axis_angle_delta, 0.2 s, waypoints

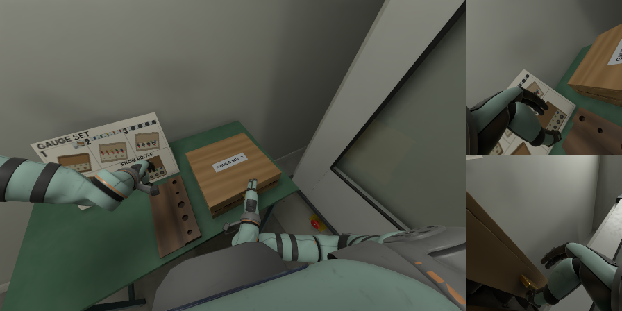R 343 -162 106, 72 -35 -60, 54 -27 80, 51, tips 12 7 104, 18 70 105, 4 70 105. L 423 179 202, 20 -1 -98, -98 5 -20, 40, tips 12 -13 105, 18 -66 105, 3 -66 105. Base. Head -14 49. Camera 75 -19 657, 63 -16 -76, -25 -97 0

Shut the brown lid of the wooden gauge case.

right position: -0.3 0.0 -2.8; rotation: -0.51 -0.86 -0.05 1.5; gripper: 4.6; thumb: 0.2 0.5 0.1; index: 0.0 0.0 0.0; middle: 0.0 -0.1 0.0
left position: 0.0 0.0 0.0; rotation: 0.51 0.28 -0.82 0.5; gripper: 4.1; thumb: 0.0 0.0 0.0; index: 0.0 0.0 0.0; middle: 0.0 0.0 0.0
base: 0.0 0.0 0.0
head: 0.1 -0.5
